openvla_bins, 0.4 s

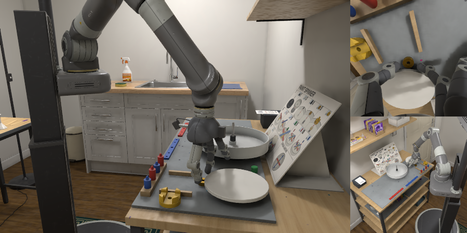R 86 168 800, 1 97 26, 53 -23 82, 44, tips 0 -35 176, 30 123 159, 0 32 178, -30 123 159. Base. Camera 416, -2 -97 -25

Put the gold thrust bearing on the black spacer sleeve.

129 142 132 129 128 127 74 128 128 128 128 128 128 128 128 128 128 128 128 128 128 128
